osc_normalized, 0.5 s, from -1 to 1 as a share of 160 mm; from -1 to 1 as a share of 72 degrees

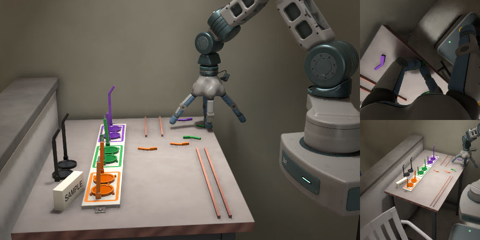R 236 -455 17, 0 0 -100, 15 99 0, 3, tips 0 -10 157, 115 0 146, 0 12 157, -114 0 146. Base. Camera 658 936 494, -22 -93 -31, -97 23 0

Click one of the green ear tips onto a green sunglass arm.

[-0.062, 0.010, 0.006, 0.000, 0.000, 0.000, 1.00, 0.000, 0.000, 0.000, 0.000, 0.000, 0.000, 0.000, 0.000, 0.000, 0.000, 0.000, 0.000, 0.000, 0.000, 0.000]
